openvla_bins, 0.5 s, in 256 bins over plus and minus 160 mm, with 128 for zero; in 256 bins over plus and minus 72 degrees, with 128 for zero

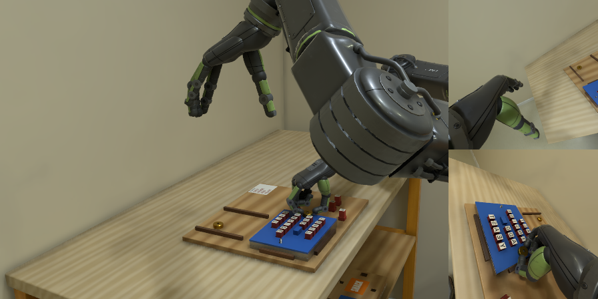R 203 159 1150, -2 99 17, -98 1 -18, 10, tips 17 31 107, 17 67 108, 6 43 74, -10 40 66, -21 39 60. L 16 -65 755, 5 96 27, 91 6 -41, 96, tips 15 12 123, 21 -106 124, 4 -106 125, -13 -107 122, -28 -104 102. Base. Camera 515, -5 -96 -27

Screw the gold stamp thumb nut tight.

128 128 128 126 214 142 0 128 129 127 129 125 127 128 128 125 128 128 125 128 128 126 128 128 128 128 128 128 255 128 128 128 128 128 128 128 128 128 128 128 128 128 128 128 128 128 128
